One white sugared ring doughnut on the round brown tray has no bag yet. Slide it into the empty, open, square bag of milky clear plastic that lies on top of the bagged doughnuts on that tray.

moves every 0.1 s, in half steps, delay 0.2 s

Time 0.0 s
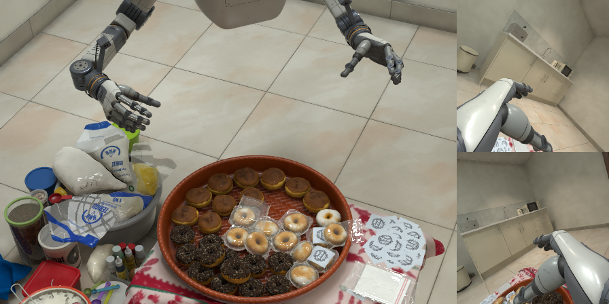C543 R443780590591533475491457410096t515488623i521606624m504606625r487607622l472604602e428771683 L571774609463517409412526540096t515512623i521394624m504394625r487393622l472396602e549769726

hold
Lm500502500
Li498500500m500519499r500511501l500502501
Li496500500m500544485r500542494l502524507
Li495500500m502555462r502563467l506554496
Lm502540456r503550448l507561468
Li498500500r502523457l505538455
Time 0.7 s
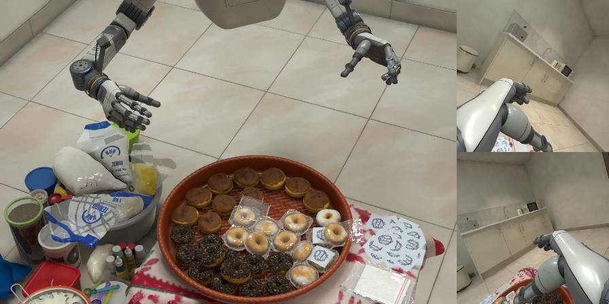C543 R443780590591533475491457410096t515488623i521606624m504606625r487607622l472604602e428771683 L571774609463517409412526540080t515512623i517394624m504439609r488438613l474424609e549769726

Ll501511465
Lm500501494l500500486
Lm500500495r500500498l501500497
Rm500498500 Lr500500498l501500498
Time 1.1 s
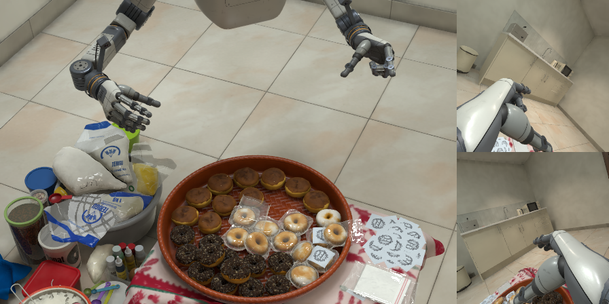C543 R443780590591533475491457410096t515488623i521606624m504606625r487607622l472604602e428771683 L571774609463517409412526540071t515512623i515395624m506457578r490461570l478462563e549769726

Ri498500500m500481499r500489501l500498501 Lr500500498
Ri496500500m500456485r500458494l502476507 Lr500500498
Ri495500500m502445462r502437467l506446496 Ll500500499
Rm502459456r503450448l507439468
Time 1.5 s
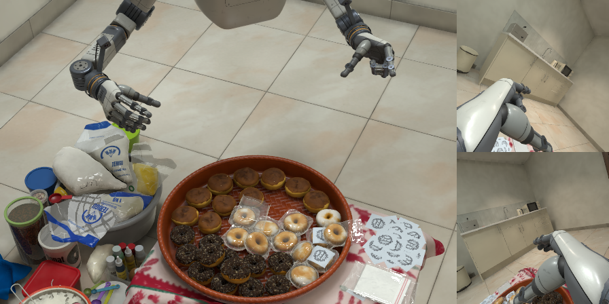C543 R443780590591533475491457410091t515488623i519605624m504583622r487590622l472597606e428771683 L571774609463517409412526540072t515512623i515395624m506456574r490461568l479462561e549769726

Ri498500500m502483469l505462455 Lr500499499l500499499
Rl501489465
Rm500499494l500500486 Lr500499499
Rm500500496r500500495l501500495
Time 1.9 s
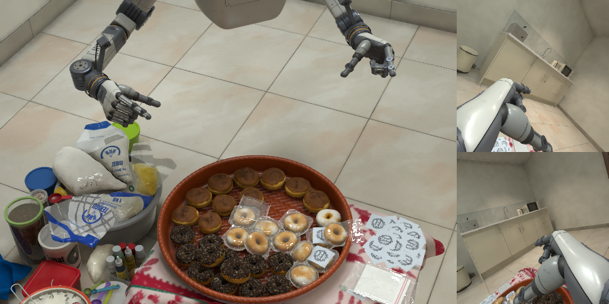C543 R443780590591533475491457410071t515488623i516605624m506544579r490540571l479538566e428771683 L571774609463517409412526540072t515512623i515395624m506456574r490460567l479461560e549769726

R500504500l501501496 L500504500
R500512500r500501497l500501497e500512500 L500512500e500512500
R500524500e500526500 L500524500e500526500
R500534500e500536500 L500534500e500536500
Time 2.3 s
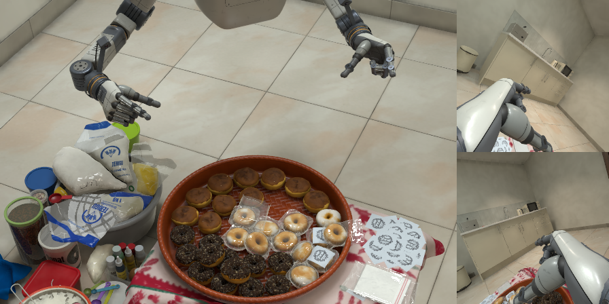C543 R443782590591533475491457410072t515488623i515605624m506544575r490540567l479539560e428772683 L571775609463517409412526540072t515512623i515395624m506456574r490460566l479461560e549770726

R500544500e501540498 L500544500e498540499
R500552500e502544497 L500552500e497542498
R500546500e501542498 L500546500e498542499
R500540500e500540500 L500540500e500540500
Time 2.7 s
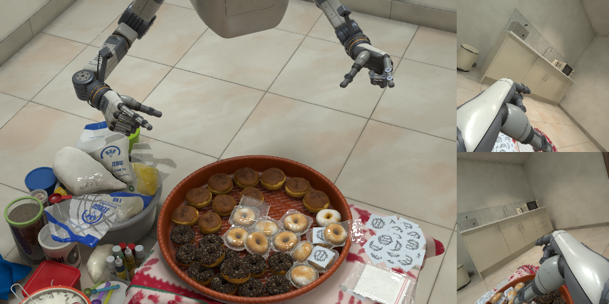C543 R443791590591533475491457410072t515488623i515605624m506544575r490540566l479539560e429781682 L571785609463517409412527540072t515512623i515395624m506456574r490460566l479461560e549779726

R500538500e500538500 L500538500e500540500
R500540500e500540500 L500542500e500540500
R500538500e500540500 L500538500e502540501
R500538500e500540500 L500538500e502540501
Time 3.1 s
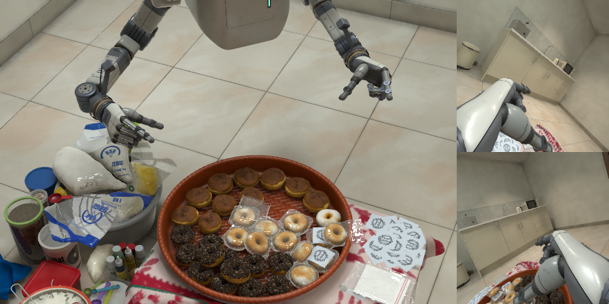C543 R443800590591533475491457410072t515488623i515605624m506544575r490540566l479539560e429790682 L571794609463517409412527540072t515512623i515395624m506456574r490460566l479461560e549788726

R500540500e500540500 L500540500e500540500
R500540500e500540500 L500540500e500540500
R500540500e499540502 L500540500e500540500
R500540500e500540500 L500540500e500540500
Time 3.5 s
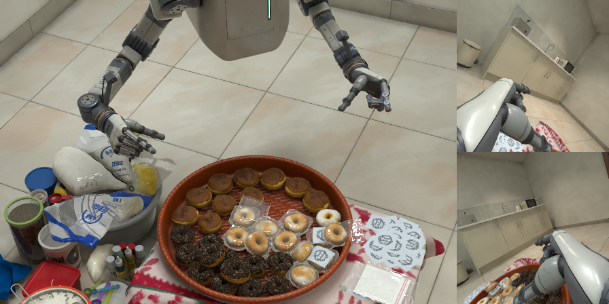C543 R443809590591533475491457410072t515488623i515605624m506544575r490540566l479539560e429798682 L571803609463517409412527540072t515512623i515395624m506456574r490460566l479461560e549797726

R500538500e500538500 L500538500e500538500
R500538500e500538500 L500538500e500538500
R500538500e500538500 L500538500e500540500
R500534500e497538500 L500534500e503538502
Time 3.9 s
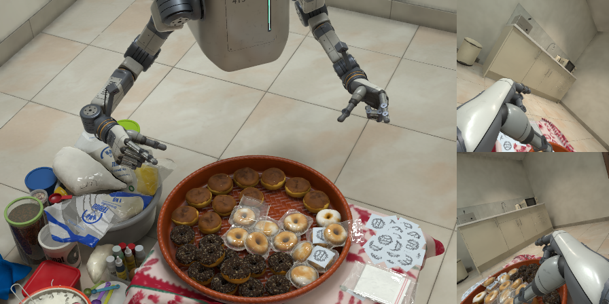C543 R443818590591533475491457410072t515488623i515605624m506544575r490540566l479539560e429807682 L571811609463517409412527540072t515512623i515395624m506456574r490460566l479461560e549805726

R500522500e495532504 L500522500e505534504
R500510500e496518502 L500510500e503518502
hold
hold
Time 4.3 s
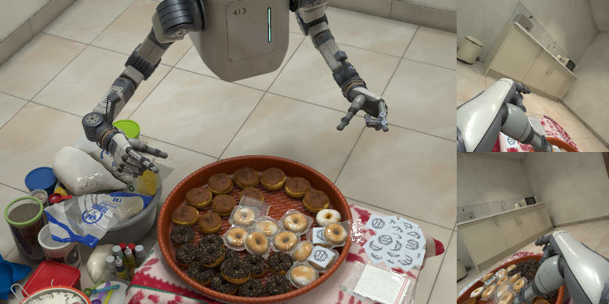C543 R443823590591533475491457410072t515488623i515605624m506544575r490540566l479539560e428814683 L571816609463517409412526540072t515512623i515395624m506456574r490460566l479461560e549812726

hold
L500502500
Rt500503501i500497501 Lt500497501i500503501
R501502498499498502500t500512501i500489501 L498502499501502496500t500488501i500511501
R506502495499496504500i500489501 L495502496502504491500i500511501
R513504493497494508500t500512500i500487500 L490502493505508484500t500488500i500513500
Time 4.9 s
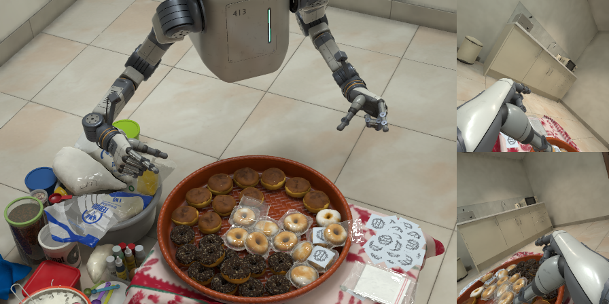C543 R443823590591533475491457410069t515489624i515604624m506544575r490540566l479539560e428814683 L571816609463517409413527541069t515511624i515396624m506456574r490460566l479461560e550812726

R517504491494492511500t500511500i500487500 L489502489507512478500t500489500i500506500
R520506487495490514500t500513500i500487500 L485502486509514474500t500494500i500506500
R523506487493488515500t500513500i500487500 L484504485509514472500t500497500
R524506485492488517500t500512500i500488500 L484504485509516469500t500496500i500506500m500500498r500500498l500500498
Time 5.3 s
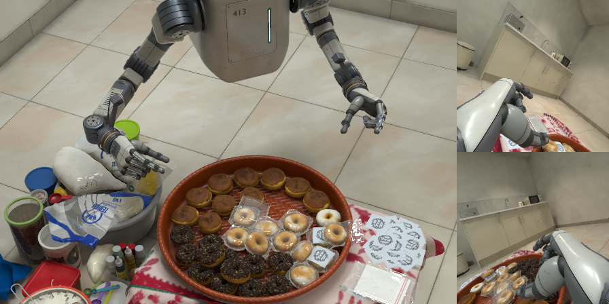C543 R446824589590538479498454411044t515506624i515585625m506544575r490540566l479539560e426814680 L569817607460526412420536548046t515494624i516411625m506456574r490460566l479461560e557811726

R524506485493488515500t500510500i500488500 L484504485510516470500t500498500i500503500m501500500r500500499l500500499
R523506487495488516500t500509500i500489500 L482502484510514470500t500495500i500505500m500500499r500500498l500500498
R523506487495488516500t500509500i500489500 L481502485510514470500t499500500i500499500m500500501r500500501l500500501
R524506485492488517500t500510500i500495500 L481502485509516469500t500501500
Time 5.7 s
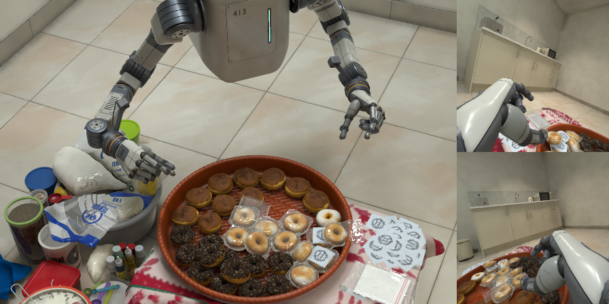C543 R451826586586548485512451414022t515520624i516570625m506544575r490540566l479539560e424814675 L565819604458542420436549559040t515491624i516416625m506456573r490460565l478461559e570808723

R525508487493488515500t500506500 L482504484509516469500
R523506487493488515500t500503499i500495499m500500498r500500498l500500499 L482504484510516470500t500501500
R523506487493490515500t500501500i500498500m500500499r500500499l501500500 L481502485510516470500
R524506485493490515500t500502499i500498499 L479502484510516470500
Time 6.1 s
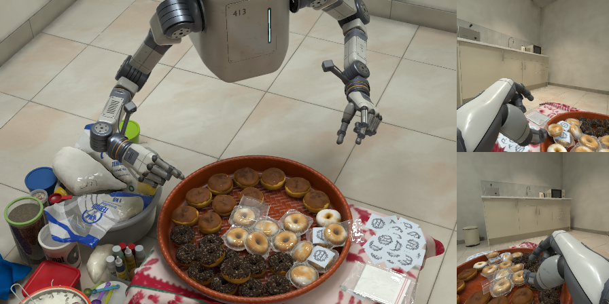C543 R456827583581558490527449418009t515530625i516563625m506544574r490540566l479539559e421815670 L561820601461557428456557569040t515491624i516415625m506456574r490460566l478461560e584803717

R525506487493488515500t500501500i500501500m500500501r500500501l500500501 L479504484510516470500
R525506487492488517500t500502500i500498500 L481504485509514469500
R525506487492488517500t500502500i500497500m500500498r500500498l500501498 L481504485509514469500
R523506487493488515500m500500497r500500497l501500497 L481504485510516470500
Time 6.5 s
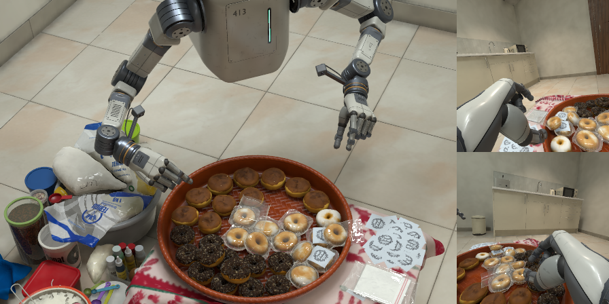C543 R461829580575566494539449424006t515531624i516561625m506544574r490540566l479539560e419815665 L557821598467571437479559578040t515491624i516415625m506456574r490460566l478461560e596797707

R523506487493488515500t499500500i500502500m500500501r500500501l501500500 L481504485510516470500
R525508487493488515500m500500502r500500502l500500502 L479504484510516470500
R525508487493488515500l500500502 L479504484510516470500
R525506487493488515500 L479504484509516469500
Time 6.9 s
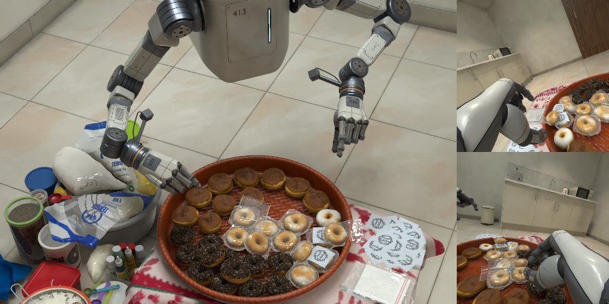C543 R466831577566575497552451431003t515533624i516559625m506544573r490540565l479539558e417814658 L553823595479581446501556583040t515491624i516415625m506456574r490460566l478461560e603792696

R524506488493488515500 L479504484509516469500
R524506488493490515500 L479504484510514470500
R524506485493490515500 L479504484510514470500
R525506487493488515500 L478506486510516470500
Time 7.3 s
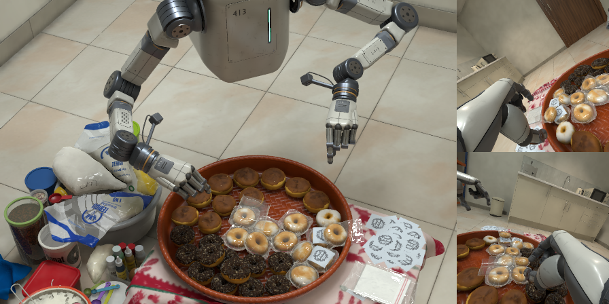C543 R471833574557582499564455438005t515532624i516561625m506544574r490540566l479539560e416813652 L549824592493588454524547585040t515491624i516415625m506456574r490460566l478461560e604792684

R524508488493488515500 L480506487510516470500
R524508488493488515500 L478504486509516469500
R525506487493488515500 L479506484509516469500
R525506487493488515500 L479506484510516470500
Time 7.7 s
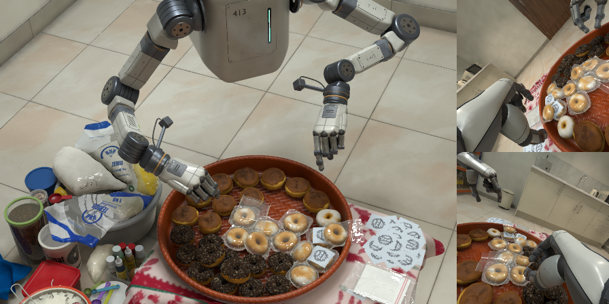C543 R476834571547588500574460446005t515532624i516561625m506544574r490540566l479539560e416812644 L545826589509591461543532584040t515491624i516415625m506456574r490460566l478461560e602794672

R525506487492488517500 L478506486510516470500
R524506488493488515500 L480508487509514472500e481496443
R524506488493488515500 L481512485509514472500
R524508488493488515500 L488528483508512476500
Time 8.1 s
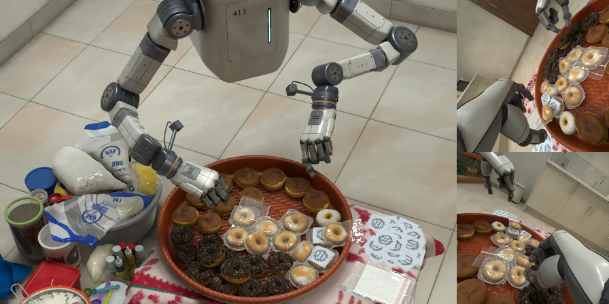C543 R482836569536593499584467456005t515532624i516561625m506544574r490540566l479539560e417811636 L541827586526590465559514580040t515491624i516415625m506456574r490460566l478461560e598794659

R524506488493490515500 L498548483505508484500
R524506488493490515500 L508564483502506491500
R523506490493490512500 L514574485
R519506492496492509500 L514570488
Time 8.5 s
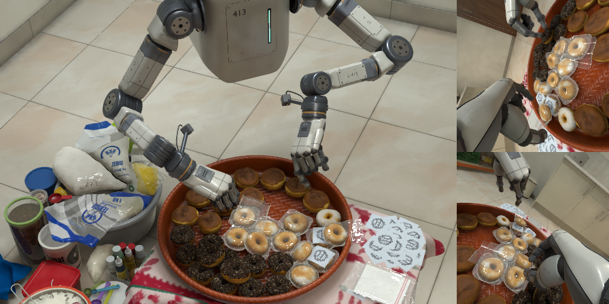C543 R487838566525597497590476464005t515532624i516561625m506544574r490540566l479539560e420810628 L540835583537587467566500575040t515491624i516415625m506456574r490460566l478461560e594796654

R515504494497492508500 L513556490
R511502496498494506500 L509540492
R505502496498498503500 L506524495
R501500498499500502500 L504512498
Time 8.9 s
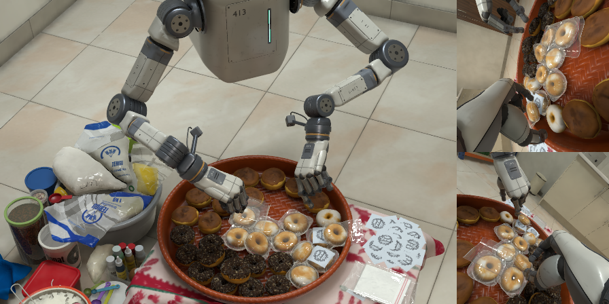C543 R490839564518598496594482471005t515532624i516561625m506544574r490540566l479539560e423810624 L543849580538587467566500575040t515491624i516415625m506456574r490460566l478461560e593800657

hold
R500500500
hold
hold
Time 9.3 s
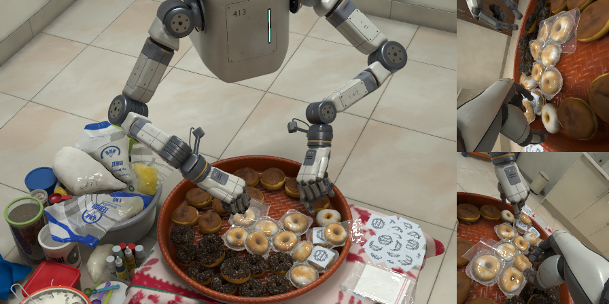C543 R490839564517598495594483472005t515532624i516561625m506544574r490540566l479539560e423810624 L543851580537587467566500575040t515491624i516415625m506456574r490460566l478461560e593800657

L500506500
L503514500
L506524499
L507530500500498500500
L506532499
L506532499
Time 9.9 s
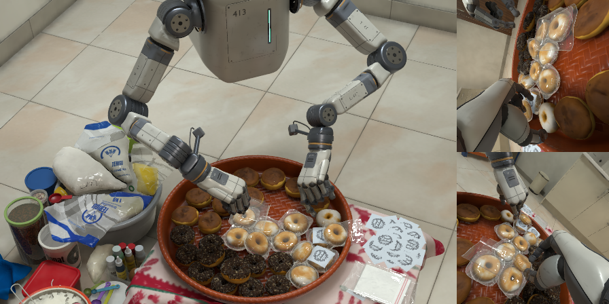C543 R490839564517598495594483472005t515532624i516561625m506544574r490540566l479539560e423810624 L544855579537587467566500575040t515491624i516415625m506456574r490460566l478461560e592802658

L504530498
L504528498
L501522498
L501514498
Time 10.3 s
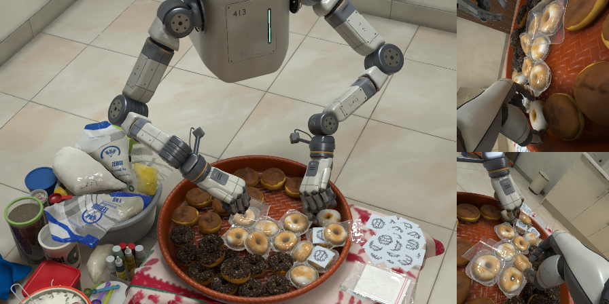C543 R490839564517598495594483472005t515532624i516561625m506544574r490540566l479539560e423810624 L545862579538587467566500575040t515491624i516415625m506456574r490460566l478461560e590804659

L502506497500504500500i499500500
L503502492500510500500
L504500491500514500500
L503500490500516500500
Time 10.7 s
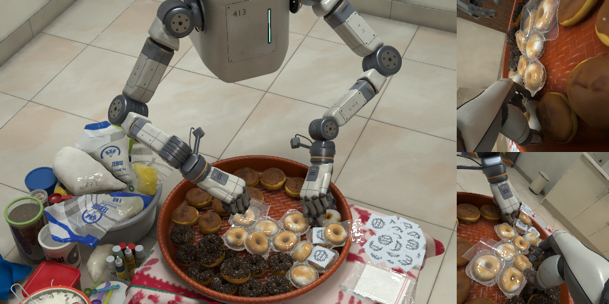C543 R490839564517598495594483472005t515532624i516561625m506544574r490540566l479539560e423810624 L545864579537587466567500574040t515491624i515415625m506456574r490460566l478461560e590804659

L503500490501514498500
L503498492500512500500
L502498494500508500500
L502500497500504500500i501501501
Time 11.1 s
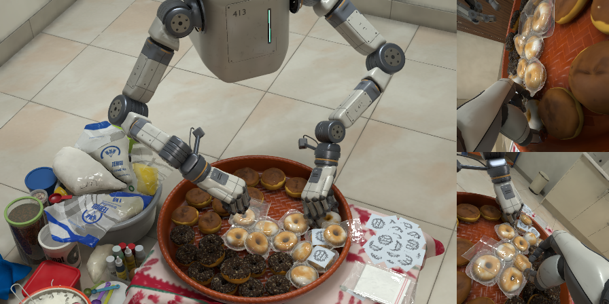C543 R490839564517598495594483472005t515532624i516561625m506544574r490540566l479539560e423810624 L546864576533587463575500566040t516491624i514415625m506456574r490460566l478461560e592801657

Li501500500
hold
Lt499498500i500502500
L501500498500498500500t499496500i500505500e500496497
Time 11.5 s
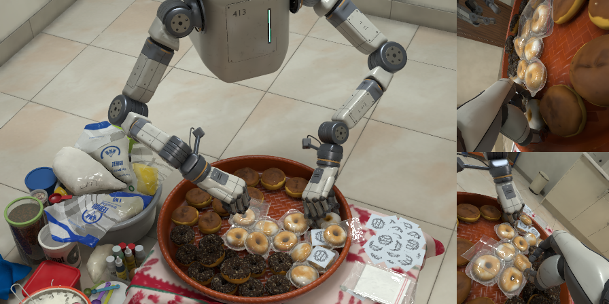C543 R490839564517598495594483472005t515532624i516561625m506544574r490540566l479539560e423810624 L546864576532587462577500564039t516490624i515416625m506456574r490460566l478461560e592800657

L503500500500494500500t499496500e497500498
L502500497500492500500t500496500i500505500e496504499
L502500497500492500500i500505500e494508501
L502500497500490500500t500496500e494508501
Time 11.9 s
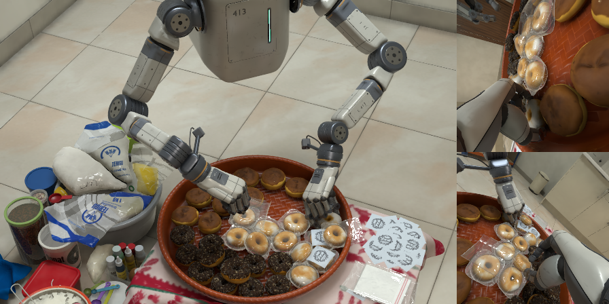C543 R490839564517598495594483472005t515532624i516561625m506544574r490540566l479539560e423810624 L547864576534587463574500567034t515487624i515420625m506456574r490460566l478461560e592800656

L501500498500490500500t499500500i500501500
L502500497t500497500i500503500m500500499r500500499l501500499
L504500498500496500500m500500498r500500498l501500498
L503500500500496500500m500500497r500500497
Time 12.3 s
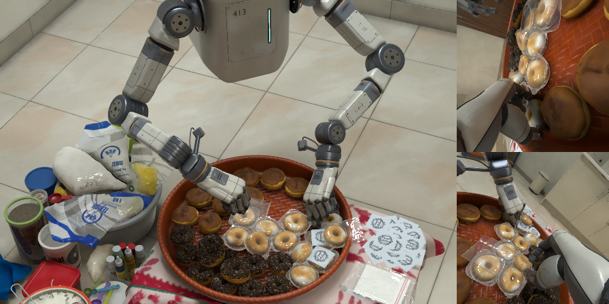C543 R490839564517598495594483472005t515532624i516561625m506544574r490540566l479539560e423810624 L547864575536587465570500571032t515486625i515422626m506456574r490460566l478461560e591802656

L500500500t500497500i500504500l500500498
Lr500499498
Lt500497500m500500499
Li500503499
hold
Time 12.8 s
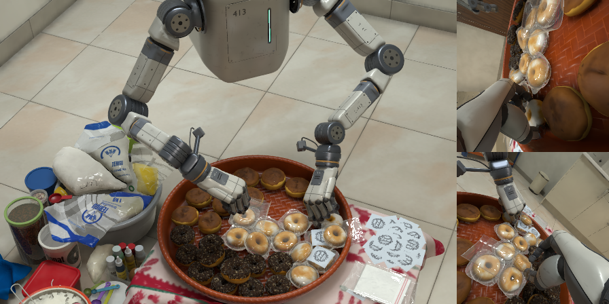C543 R490839564517598495594483472005t515532624i516561625m506544574r490540566l479539560e423810624 L547864575536587466569500572027t515483625i515426625m506456570r490459563l479461557e591802656

Lm500500501r500500501
hold
Li500501500l500500501
L499496502m500500501r500500501
L498492503
L494484505498500499500m500500501
L492478507497502498500
L491470508494504495500t500499499i500501500m500500501r500500501l501500501
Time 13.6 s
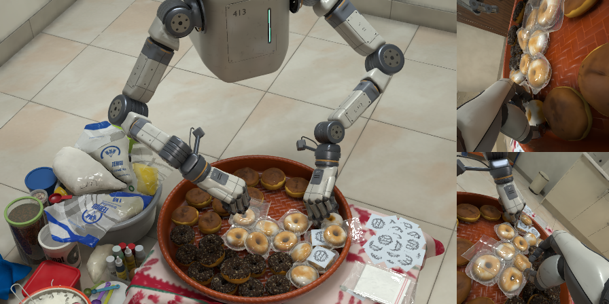C543 R490839564517598495594483472005t515532624i516561625m506544574r490540566l479539560e423810624 L547863575536587466569500572027t516483625i515425625m506456572r490459564l478461558e591802657

L490462507492506491500
L490462507492506491500
L491464506492506491500
L492470504492504494500
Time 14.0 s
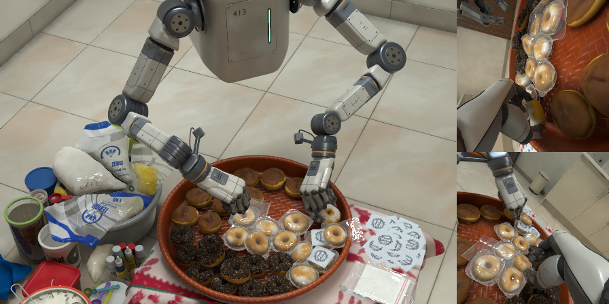C543 R490839564517598495594483472005t515532624i516561625m506544574r490540566l479539560e423810624 L545855577539583460571500570028t516483624i515425625m506457573r490459565l479461559e592801658

L495476504494504495500t500498500i500502500
L498486503
L499496502498500499500m500500499r500500499l500500499
hold
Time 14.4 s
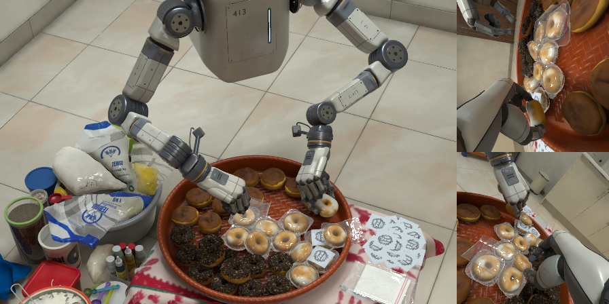C543 R490839564517598495594483472005t515532624i516561625m506544574r490540566l479539560e423810624 L544849578541579454574501568027t516483624i515425625m506457573r490459565l479461559e593800658

hold
L496500499498504499500i500501500
L493500500498510499500m500500501
L490500500497516498500r500500501l500500501
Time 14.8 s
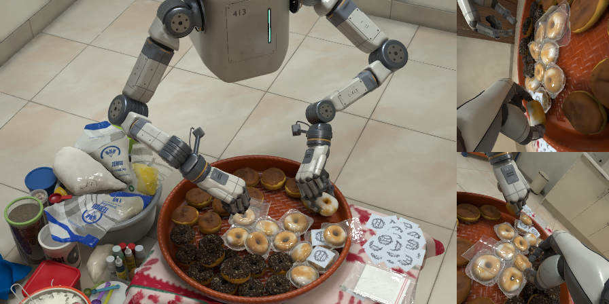C543 R490839564517598495594483472005t515532624i516561625m506544574r490540566l479539560e423810624 L544849578541578454574501568027t516483624i515425625m506457572r490459564l479461558e593800658

L487502500494520498500t499499500
L483504502494526498500
L482504501492530497500
L480502500492530497500
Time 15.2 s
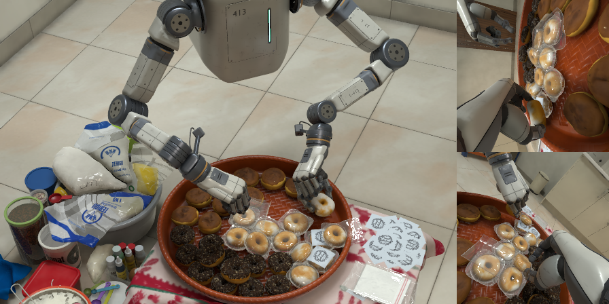C543 R490839564517598495594483472005t515532624i516561625m506544574r490540566l479539560e423810624 L541849577536576446582502557027t515483624i515425625m506457573r490459565l479461559e595798659

L480502500491532498500
L482504501491532498500
L480504500491532496500
L480502500491532496500
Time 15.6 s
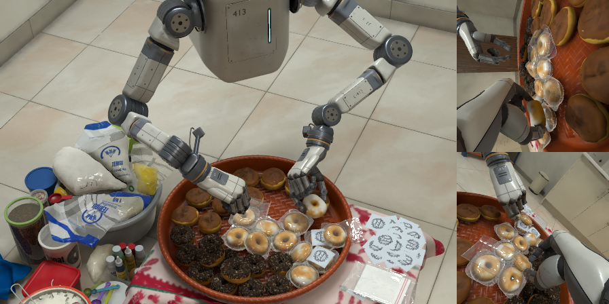C543 R490839564517598495594483472005t515532624i516561625m506544574r490540566l479539560e423810624 L536850577523572434593503536027t515483624i515425625m506457573r490459565l479461559e597795658

L477502500492532497500
L483504499494528498500
L483502499494526498500
L486502499494522498500
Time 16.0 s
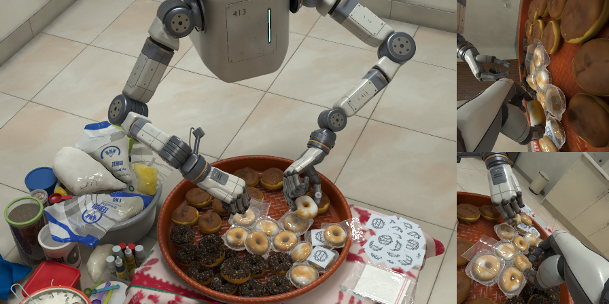C543 R490839564517598495594483472005t515532624i516561625m506544574r490540566l479539560e423810624 L531850577509567426599501513027t515483624i515425625m506457573r490459565l479461559e598791654

L488502499496518499500
L493502500496514499500
L493500500498510499500
hold
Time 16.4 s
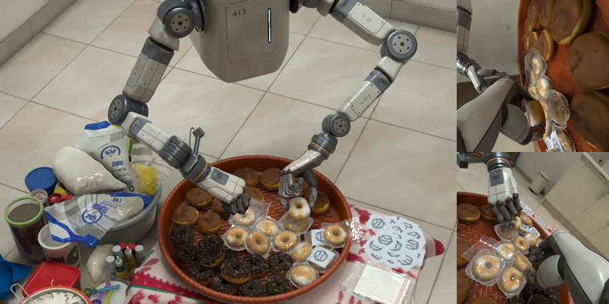C543 R490839564517598495594483472005t515532624i516561625m506544574r490540566l479539560e423810624 L528851577498564423600500497027t515483624i515425625m506457573r490459565l479461559e598787650

L500500500500502500500
L502500501
hold
L499500502
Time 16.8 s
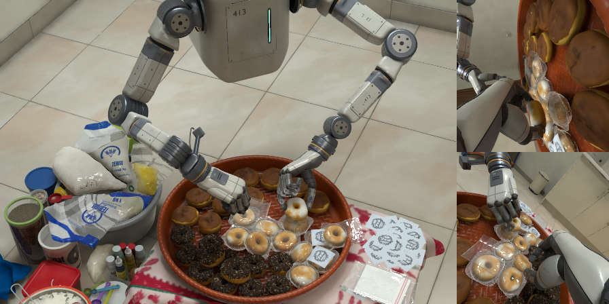C543 R490839564517598495594483472005t515532624i516561625m506544574r490540566l479539560e423810624 L527851577495563423600500494027t515483624i515425625m506457573r490459565l479461559e597786649

R500506500 L497500510500502500500
R499512502 L496500525499504502500
R499520504 L493500542500508503500
R498524503 L490500555500512503500
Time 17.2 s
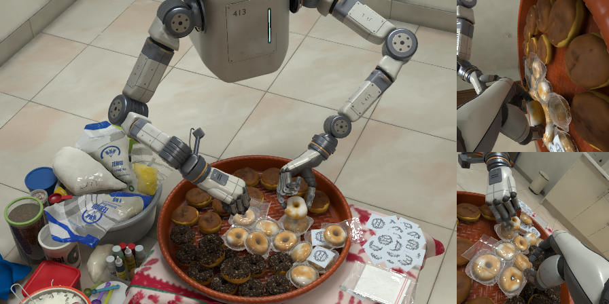C543 R490841564517598495594483472005t515532624i516561625m506544574r490540566l479539560e423810624 L527851579494563422600500492027t515483624i515425625m506457573r490459565l479461559e598786651

R496530505 L484502561500514503500
R496534505 L475504562501514506500
R496534505500498500500 L460506552501514506500
R496532505 L449508544501514506500
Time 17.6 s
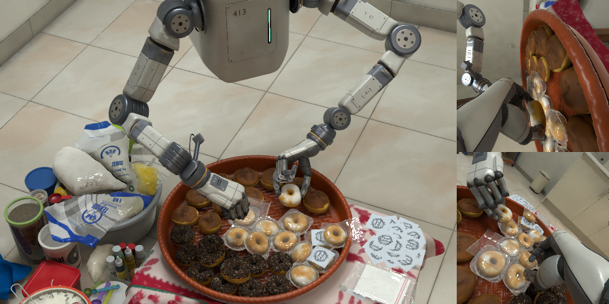C543 R490847565517598495594483472005t515532624i516561625m506544574r490540566l479539560e424812627 L523851592484563424598503483027t515483624i515425625m506457573r490459565l479461559e601787657

R496530505 L446508534501512506500
R498528503 L448508525502510507500
R498522503 L457510513502508504500
R498516503 L468512503
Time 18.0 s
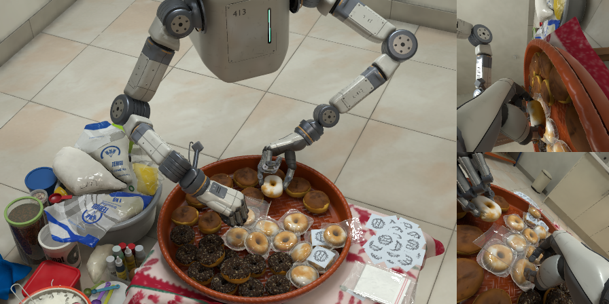C543 R489854566517598495595483472005t515532624i516561625m506544574r490540566l479539560e424813629 L511853600475562426596508474027t515483624i515425625m506457573r490459565l479461559e598792657

R499510502 L478510499
R500506500 L488506496
hold
Rt501503500i500499500r500500499
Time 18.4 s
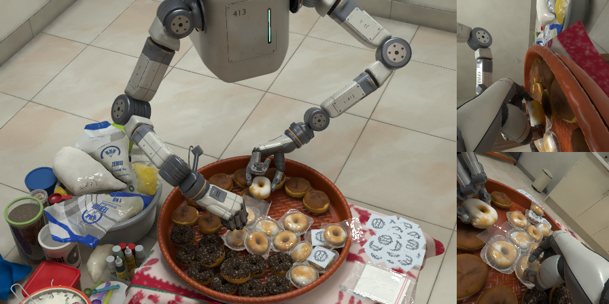C543 R489856566517598495595483472005t515532624i516561625m506544574r490540566l479539560e424814629 L506855600473562427596508472027t515483624i515425625m506457573r490459565l479461559e595795654

Rt501504499i500498499m500500497r500500497l500500498
Ri500497499l500500497
Rt500498501i499502501m500500501r500500501l500500501
Ri499502501m500500502l500500502
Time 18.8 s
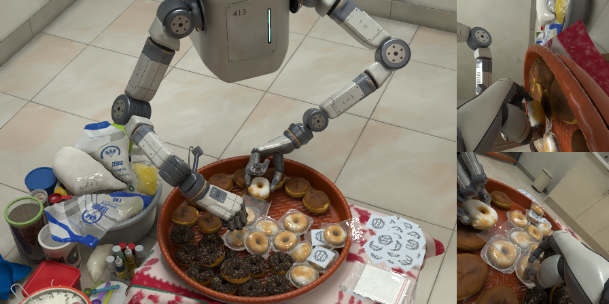C543 R489856566517598495595483472001t515536623i516558624m506544572r490540564l479539558e424814630 L506855600473563427596508472027t515483624i515425625m506457573r490459565l479461559e595795654

Ri500503501
Rt500499500i500501500m500500501
hold
L500500497
L498502493503500500500
L497502490
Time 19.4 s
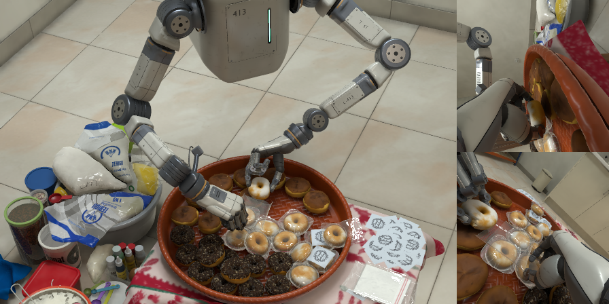C543 R489856566517598495595483472005t515532624i516561625m506544574r490540566l479539560e424814630 L506855600473563427596508472027t515483624i515425625m506457573r490459565l479461559e595795654

L497502485504502498500
L497502485506502499500
L495502486
L495504486503500500500
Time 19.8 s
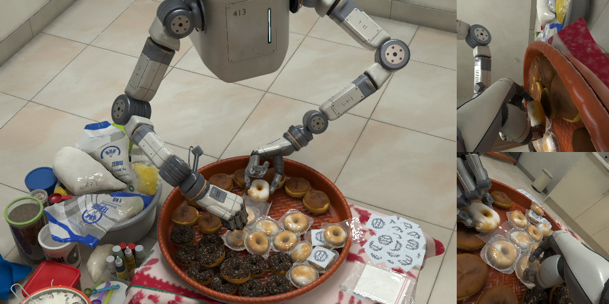C543 R489856566517598495595483472005t515532624i516561625m506544574r490540566l479539560e424814629 L505855598473565429596508472027t515483624i515425625m506457573r490459565l479461559e593792649

L497504485504500498500
L497502485501500498500
L495502486
L494502488499500502500
